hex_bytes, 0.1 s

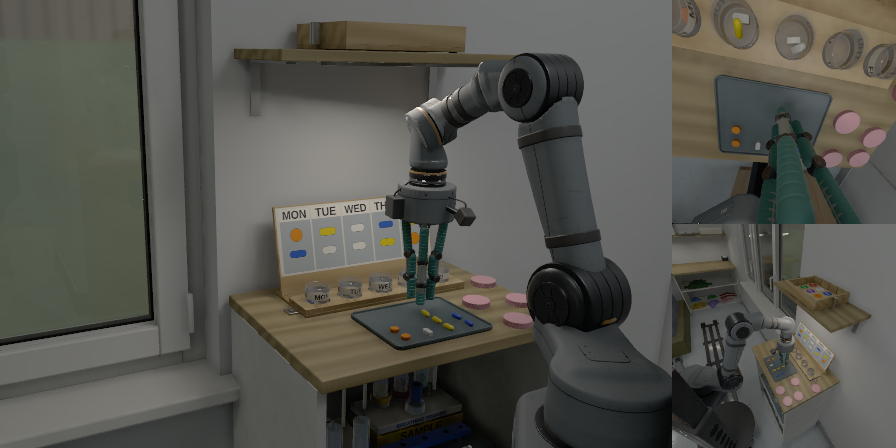R 159 409 1111, 0 100 0, 14 0 99, 23. Base. Camera 1253, 1 25 97, 100 -2 0

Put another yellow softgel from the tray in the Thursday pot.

7D67D684D800800800D14800800800
